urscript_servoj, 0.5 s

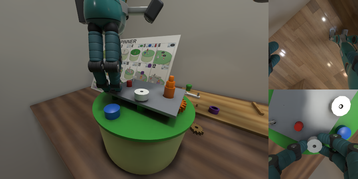R joints 93 39 -63 109 93 -97 -75, 380 -24 154, 0 1 -100, -96 28 1, 14, tips 0 -16 145, 12 15 146, -12 15 146. L joints 90 128 -56 127 -56 101 -63, 233 419 302, 1 0 -100, -1 -100 0, 112, tips 0 65 146, 12 -64 147, -12 -64 147. Torso joints 478. Base. Head -14 24. Camera 198 -22 216, 89 -22 -41, -24 -97 0
servoj([1.6226, 0.6855, -1.1077, 1.9007, 1.6255, -1.6977, -1.3046]) # right
rq_move(227) # right
set_thumb([0.000, -0.016, 0.145]) # right
set_index([0.012, 0.015, 0.146]) # right
set_middle([-0.012, 0.015, 0.146]) # right
servoj([1.5731, 2.2257, -0.9702, 2.2103, -0.9752, 1.7600, -1.1045]) # left
rq_move(28) # left
set_thumb([0.000, 0.065, 0.146]) # left
set_index([0.012, -0.064, 0.147]) # left
set_middle([-0.012, -0.064, 0.147]) # left
set_torso([0.478])
set_base([0.000, 0.000, 0.0000])
set_head([-0.2444, 0.4208])

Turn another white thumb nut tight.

servoj([1.6402, 0.6989, -1.1311, 1.9110, 1.6385, -1.6768, -0.1115]) # right
rq_move(255) # right
set_thumb([0.000, -0.005, 0.140]) # right
set_index([0.012, 0.007, 0.143]) # right
set_middle([-0.012, 0.004, 0.143]) # right
servoj([1.5735, 2.2258, -0.9694, 2.2108, -0.9747, 1.7605, -1.1037]) # left
set_thumb([0.000, 0.066, 0.146]) # left
set_middle([-0.012, -0.065, 0.147]) # left
set_base([0.000, 0.000, -0.0002])
